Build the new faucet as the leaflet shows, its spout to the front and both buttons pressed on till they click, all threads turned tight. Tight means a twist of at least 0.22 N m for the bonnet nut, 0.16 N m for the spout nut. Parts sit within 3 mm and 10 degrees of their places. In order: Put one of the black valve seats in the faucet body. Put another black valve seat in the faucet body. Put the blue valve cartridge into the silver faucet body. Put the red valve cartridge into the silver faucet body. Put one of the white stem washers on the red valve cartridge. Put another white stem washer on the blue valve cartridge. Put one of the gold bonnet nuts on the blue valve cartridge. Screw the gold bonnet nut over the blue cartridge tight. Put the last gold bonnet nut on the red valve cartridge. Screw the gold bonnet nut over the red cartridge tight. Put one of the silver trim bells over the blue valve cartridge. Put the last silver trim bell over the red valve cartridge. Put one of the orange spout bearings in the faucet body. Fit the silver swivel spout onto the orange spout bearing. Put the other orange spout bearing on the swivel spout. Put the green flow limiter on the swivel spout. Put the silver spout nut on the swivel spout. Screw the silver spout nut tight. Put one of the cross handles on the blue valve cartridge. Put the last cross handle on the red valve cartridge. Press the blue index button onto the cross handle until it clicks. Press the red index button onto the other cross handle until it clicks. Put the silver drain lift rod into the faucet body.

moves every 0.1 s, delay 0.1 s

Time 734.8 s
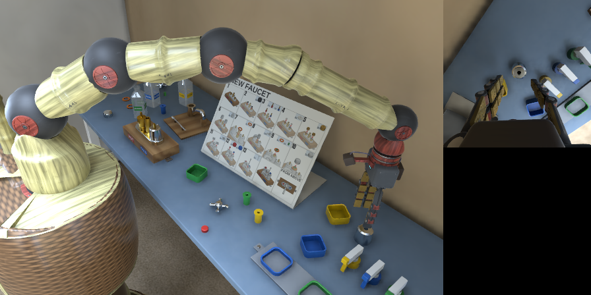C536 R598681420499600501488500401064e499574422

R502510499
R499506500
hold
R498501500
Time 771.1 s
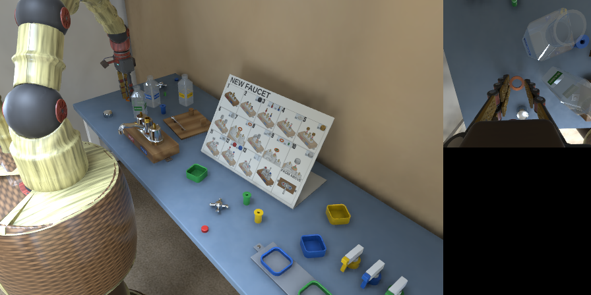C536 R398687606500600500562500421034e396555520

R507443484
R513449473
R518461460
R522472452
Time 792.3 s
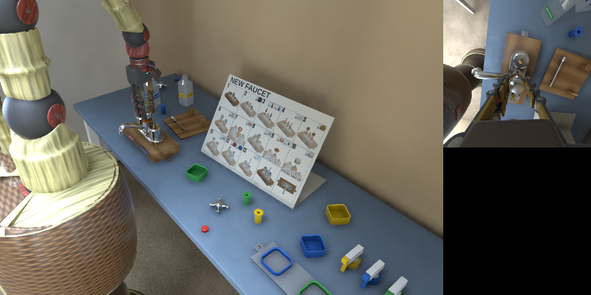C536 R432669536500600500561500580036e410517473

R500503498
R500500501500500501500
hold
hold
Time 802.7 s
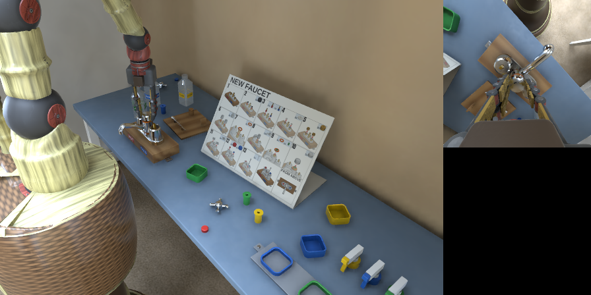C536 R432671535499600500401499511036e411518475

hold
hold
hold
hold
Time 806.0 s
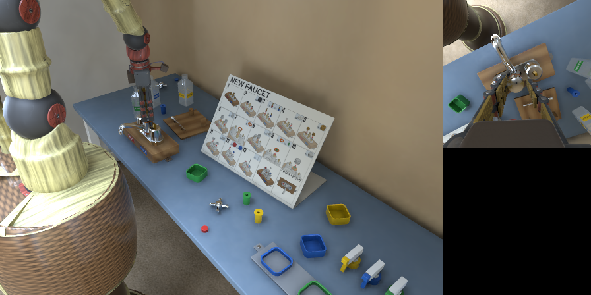C536 R432671536500600500452500588044e411518475

R500498499500464501500
R500498499500485501500
hold
R500499498501500500460
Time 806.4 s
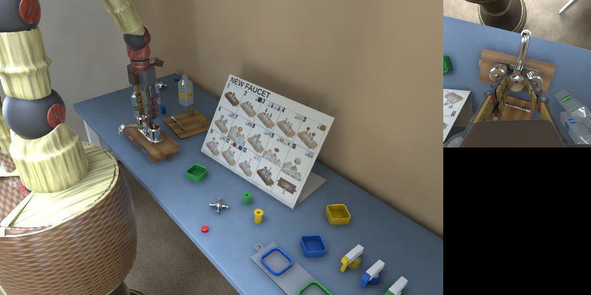C536 R432671536499600499420500560044e411518475

R500499498501500500460
R500498498500500500460
hold
R499498499500500500460
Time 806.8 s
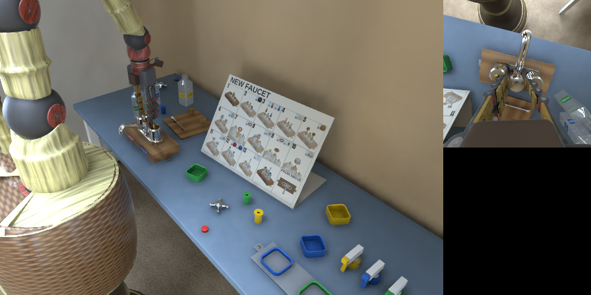C536 R432671536499600500420499560042e411518475

R499499499500500500463
hold
hold
hold
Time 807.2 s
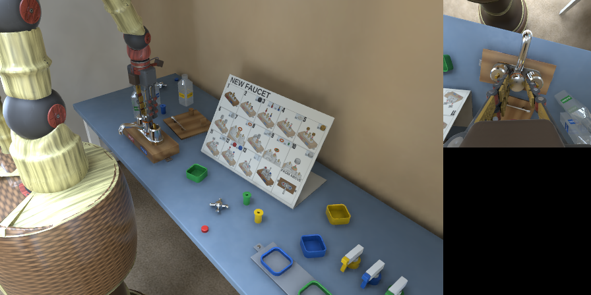C536 R432671536499600499420500560036e411518475

hold
R499499499500523500500
R499499499500546500500
R499499499500559499500
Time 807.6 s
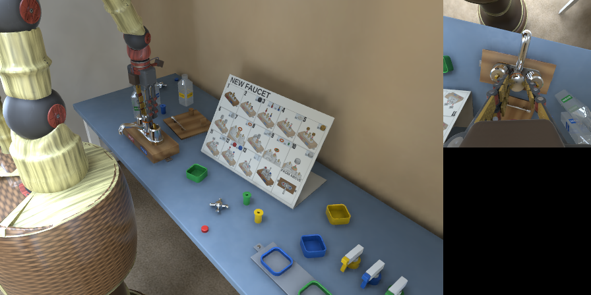C536 R432671536499600499426500567036e411518475

R498499500500560499500
R498499500500561500500
R498499500500561500500
R498499501500560500500
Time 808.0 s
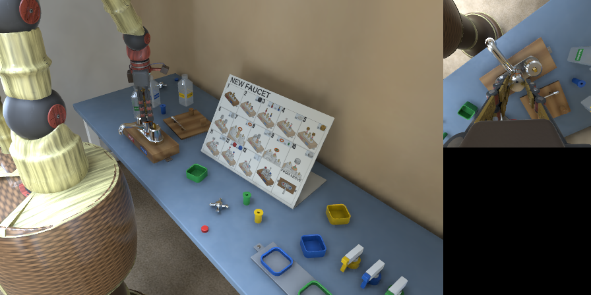C536 R432671535500600500498500600036e411518475

R498498501500560500500
R498498502500560501500
R498498502501561501500
R498498502501561500500
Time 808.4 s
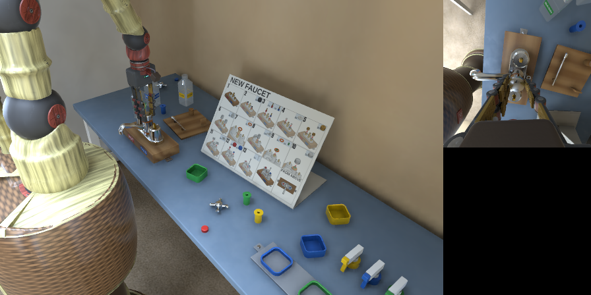C536 R432671535500600499572501570036e411518475

R499498502501560500500
R499498502501560500500
R499498503501560500500
R499498503501561499500
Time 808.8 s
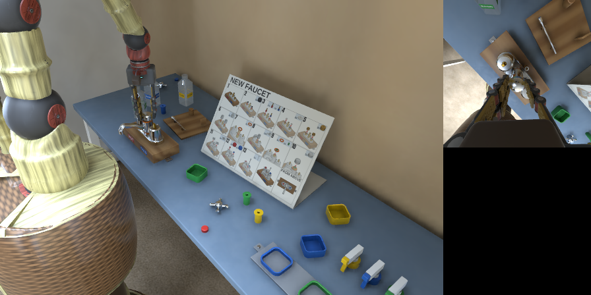C536 R432671535499600498600500494036e411518475

R500498503501561499500
R500498503501560499500
R500498502501560499500
R500498502501560499500
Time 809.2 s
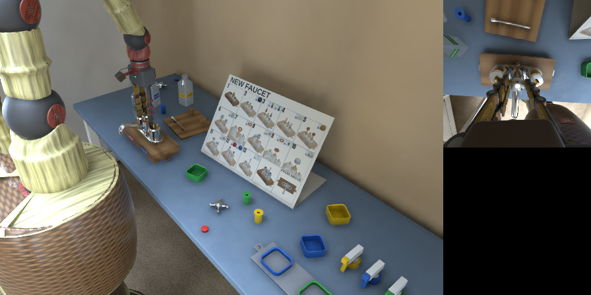C536 R431671535499600498563500423036e411518475

R501498502501560498500
R501498502500560499500
R501498502500560499500
R501498501500561499500
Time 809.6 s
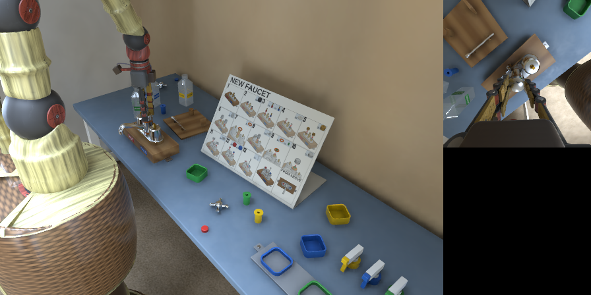C536 R431671535499600499486499401036e411518475

R501498501500561499500
R501498501500560499500
R501497500500560500500
R501497500500560500500
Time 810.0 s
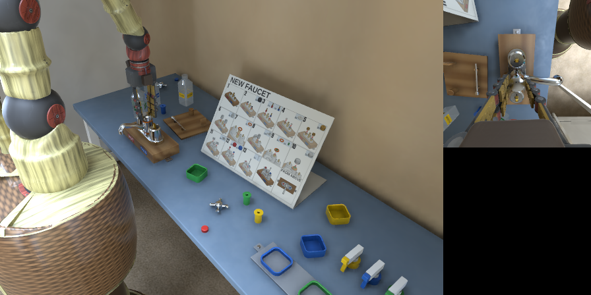C536 R431671535499600499418499443036e411518475

R500497500500557499510
R500497500500537499508
R500497500500516500500
hold
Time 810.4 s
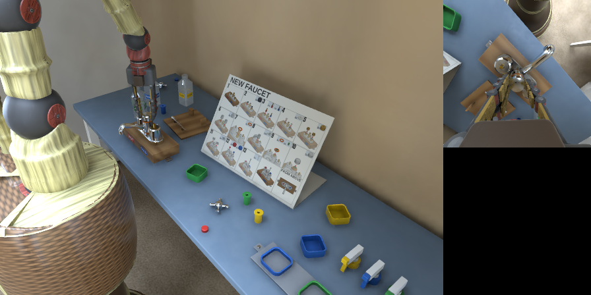C536 R432671536499600499401499511036e411518475

hold
hold
R500499498500496500500
R500499498501477500500
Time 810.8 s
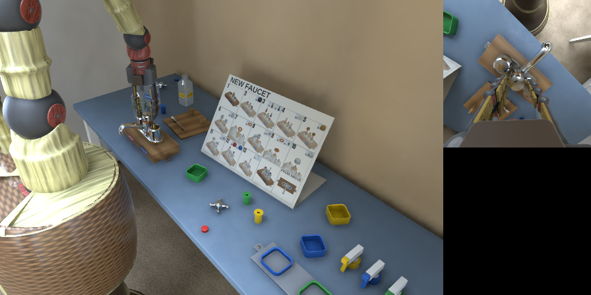C536 R432671536499600499401499514044e411518475

R500498498501456500500
R500498498501444500500
R500498499500442500500
R500499499500441500500
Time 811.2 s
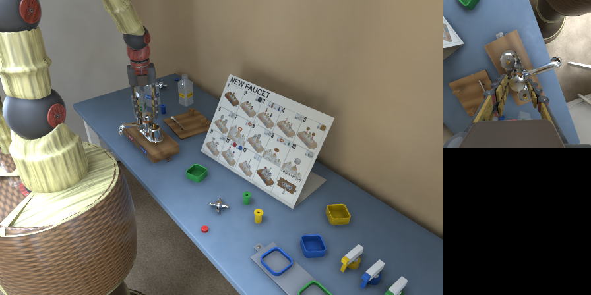C536 R432671536499600500406499465044e411518475

R500498499500441500500
R499498498500441501500
R499498498501441501500
R500499498501441501500
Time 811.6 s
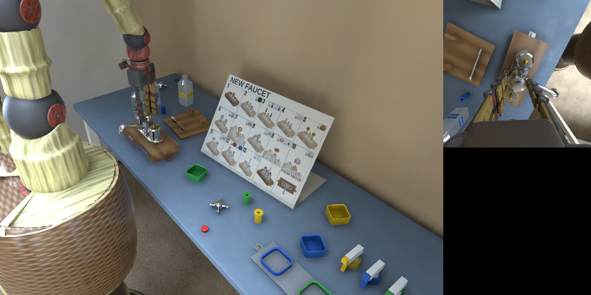C536 R432671536499600499462499408044e411518475

R501499498501441500500
R500498499500440500500
R500498499500440500500
R500498499500441500500
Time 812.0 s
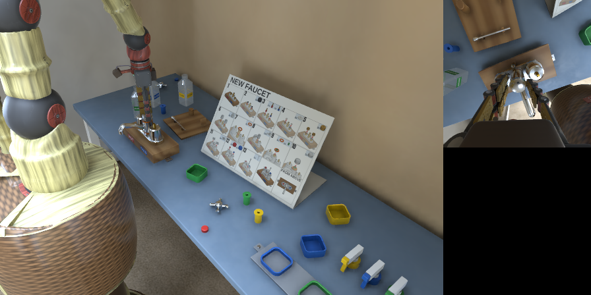C536 R432671536499600500542500409044e411518475

R500499498501441500500
R500498499501441500500
R500498498500441500500
R500498499500441500500
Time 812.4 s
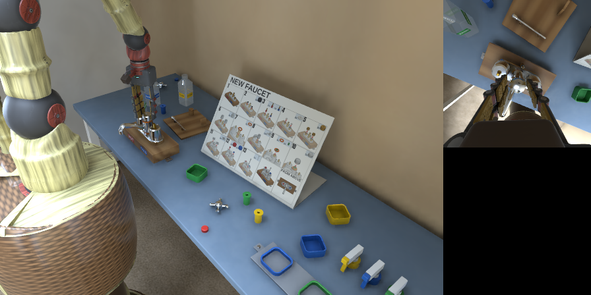C536 R432671536500600500598500479044e411518475

R499499499500441501500
R500499499501441501500
R500498498501441500500
R500498498501441500500
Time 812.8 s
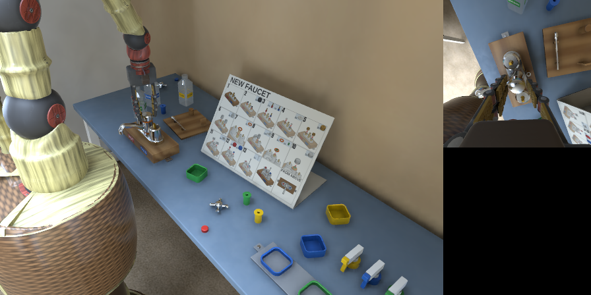C536 R432671536499600500588501548044e411518475

R499498499500441500500
R500499499500441500500
R500498499501440500500
R500498498501440500500
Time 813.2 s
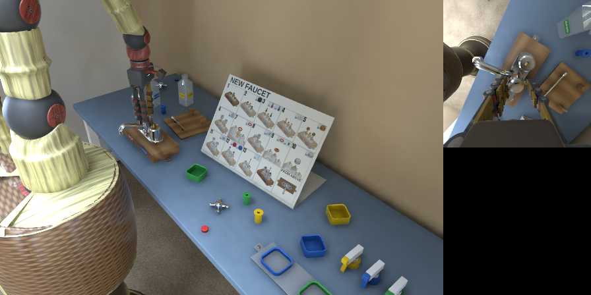C536 R432671536499600499524501597044e411518475

R500498498501441500500
R500499498500441500500
R500499499500445500500
R500498499500464500500
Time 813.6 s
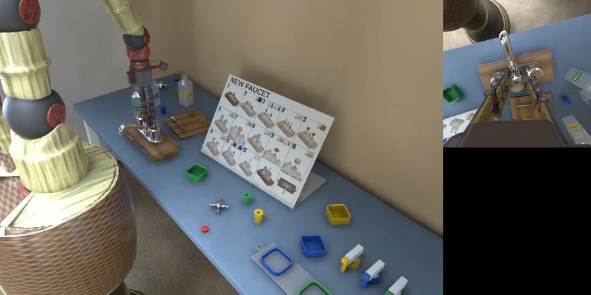C536 R432671536500600500445500584044e411518475

R500498499500485500500
hold
R499498498500500500460
R500498499500500500460
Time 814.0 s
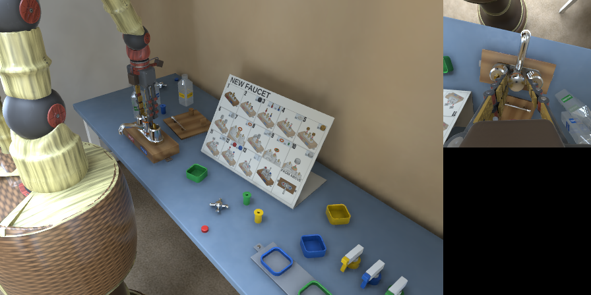C536 R432671536500600499421500562044e411518475

R500498499500500500460
hold
hold
R500499498501500500460
hold
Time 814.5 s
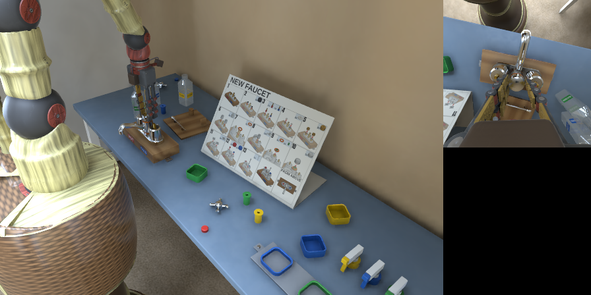C536 R432671536500600499421500561037e411518475

hold
hold
hold
hold
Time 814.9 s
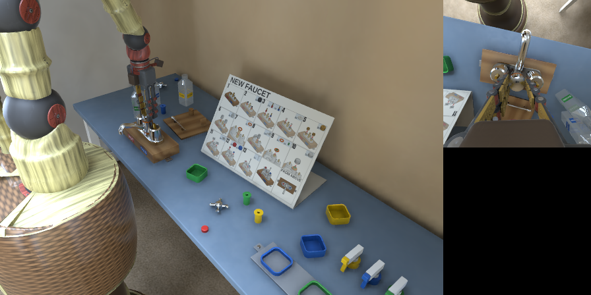C536 R432671536500600500421500561036e411518475

hold
R499499499500523501500
R499499499500546501500
R498498499500559500500
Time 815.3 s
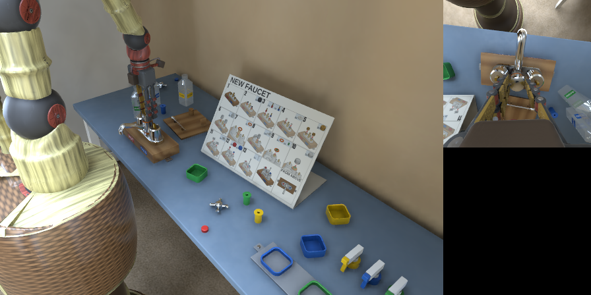C536 R432671536500600500434500575036e411518475

R498498500500560500500
R498498500500560500500
R498498500500560500500
R498498501500560500500
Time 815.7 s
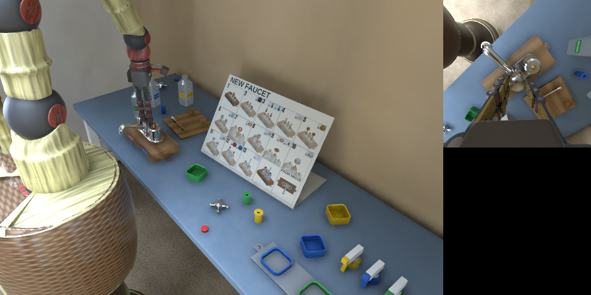C536 R432671535500600500510500600036e411518475

R498498501500560501500
R498498502500560501500
R498498502501560501500
R498498502501559500500
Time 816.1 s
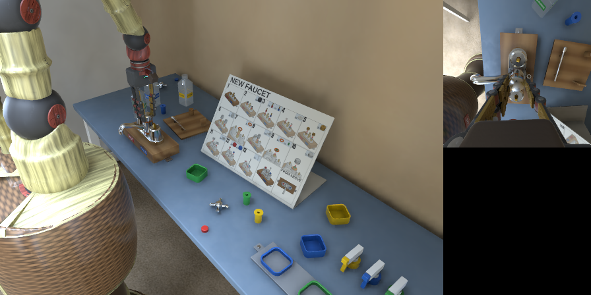C536 R432671535500600499580501560036e411518475

R499498503501560500500
R499498503501560500500
R499498503501560500500
R500498503501560500500
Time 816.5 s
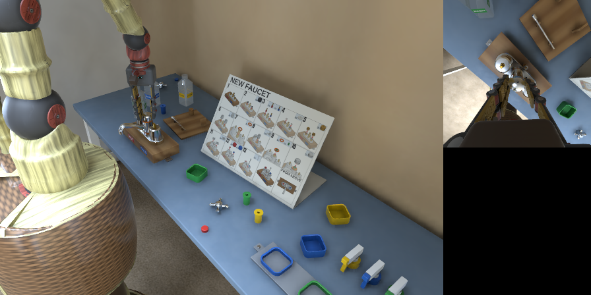C536 R432671535499600498599500483036e411518475

R500498503501560499500
R500498503501560499500
R500498502501559499500
R501498502501560499500
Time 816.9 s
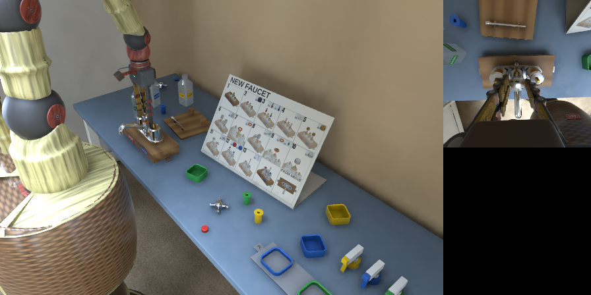C536 R431671535499600498555499416036e411518476

R501498502501560498500
R501498502500560498500
R501497501500559499500
R501497501500560499500
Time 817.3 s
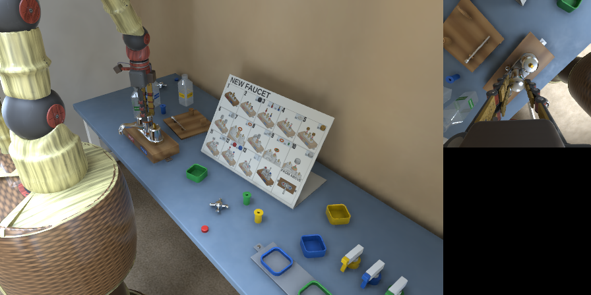C536 R431671535499600499476499403036e411518475

R501497501500560499500
R501497500500560499500
R501497500501560500500
R501497500500560499500
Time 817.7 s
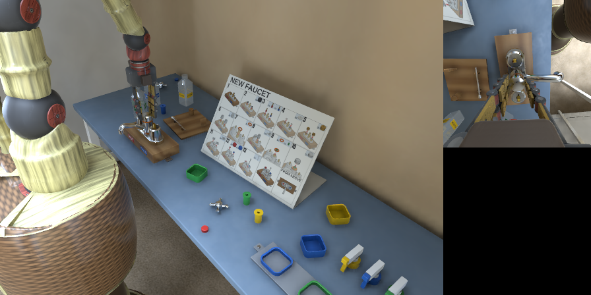C536 R431671535499600499413499451036e411518475

R500497500500556499510
R500497500500536499508
R500497499501515500500
hold
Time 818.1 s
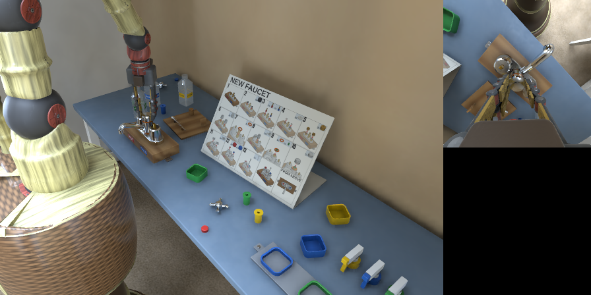C536 R432671536499600499401499512037e411518475

hold
hold
R500499499500496500500
R500498499500477500500
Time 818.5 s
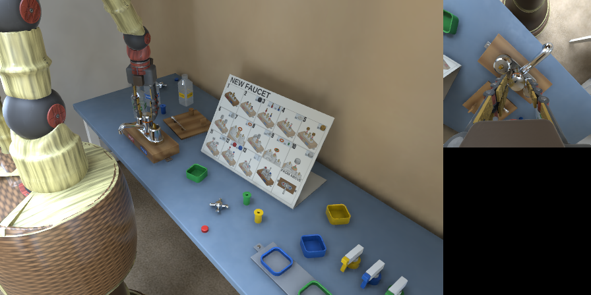C536 R432671536499600500401499512044e411518475

R500498499500456500500
R500498498500444500500
R499499498501441500500
R499499498501441500500
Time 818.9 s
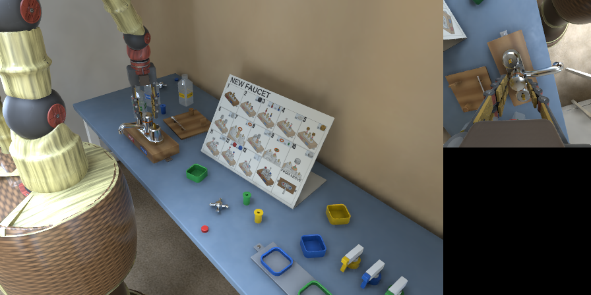C536 R432671536499600499411499455044e411518475

R500498498501441500500
R500498499500441500500
R500498499500441500500
R500499499500441500500
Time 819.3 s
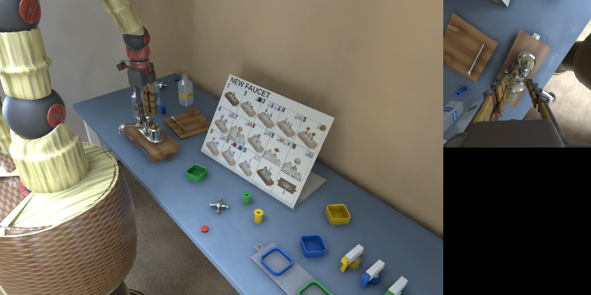C536 R432671536500600500473500404044e411518475

R500498498500441501500
R500498498500441501500
R500498499501441500500
R500499499501441500500
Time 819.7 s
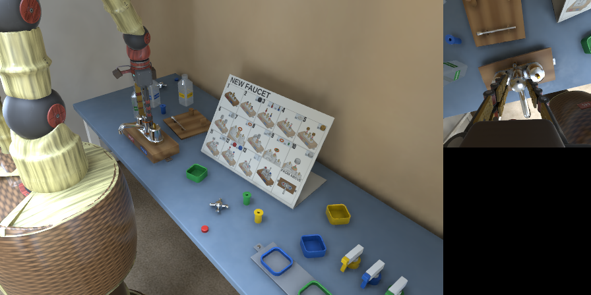C536 R432671536499600500552500414044e411518475

R500499498500440500500
R500498499500440500500
R500498499500441500500
R500498499501441501500
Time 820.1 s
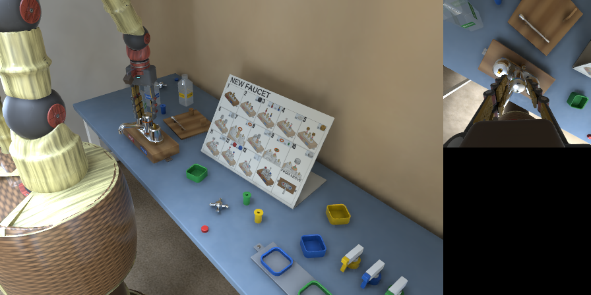C536 R432671536500600500598500480044e411518475

R500499498500441501500
R500498498501441500500
R500498499501441500500
R500498499501441500500
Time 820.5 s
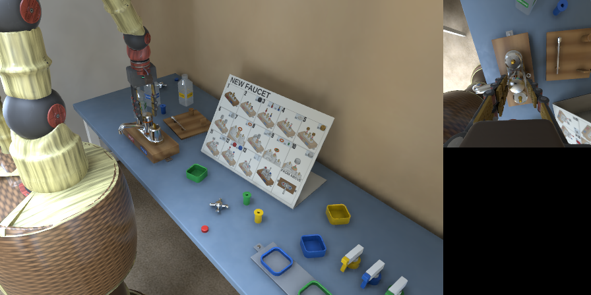C536 R432671536499600500581501558044e411518475

R500499499500441500500
R500499498500441500500
R500498499500441500500
R500498498501441500500
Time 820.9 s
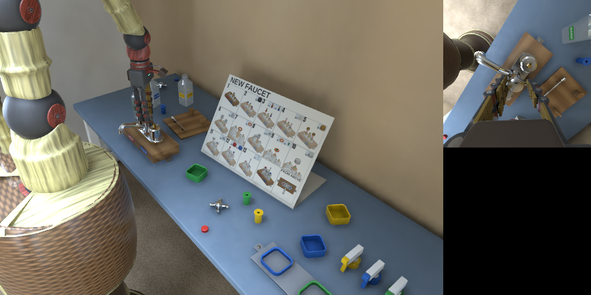C536 R432671536499600499513501599044e411518475

R499498499501441500500
R499498498501441501500
R500498499500444501500
R500498499500463500500
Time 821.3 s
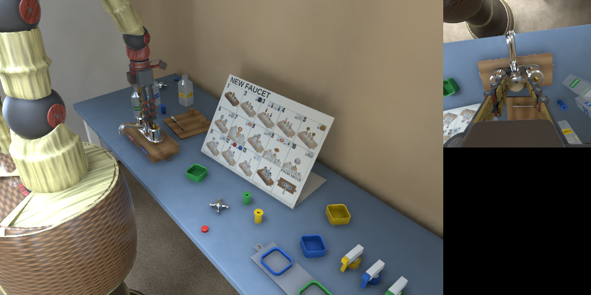C536 R431671536499600500436499577044e411518475

R500499499
hold
R500498498500500500460
R500498498500500500460
R500498498500500500460
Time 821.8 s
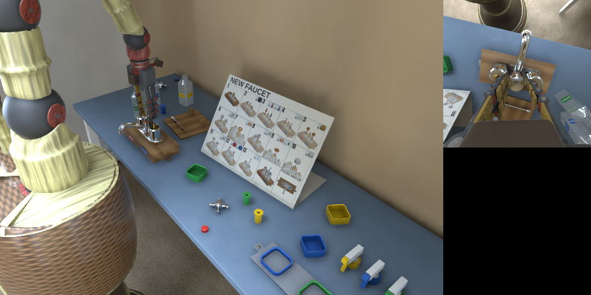C536 R432671536500600499420500561044e411518475

hold
R500498499501500500460
hold
hold
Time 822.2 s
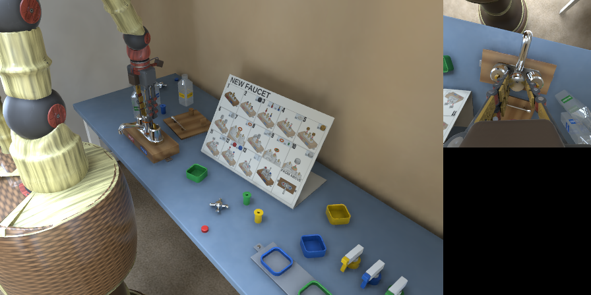C536 R432671535500600499420500561036e411518475

hold
hold
hold
R499498500500523500500
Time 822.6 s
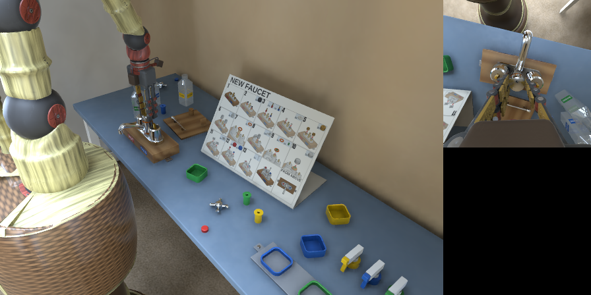C536 R432671535500600500420500560036e411518475

R499498500500546500500
R499498500500559500500
R499498500500560500500
R498498500500560500500
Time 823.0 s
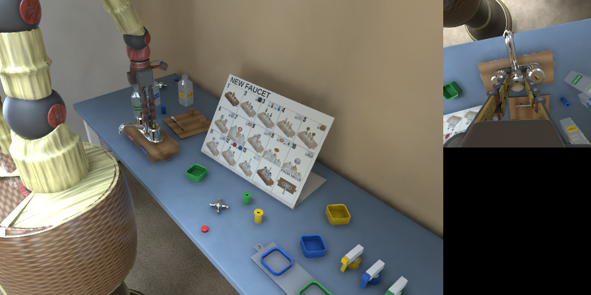C536 R432671535500600500458500591036e411518475

R498498501500560500500
R498498501500560500500
R498498501500560500500
R498498502500560501500
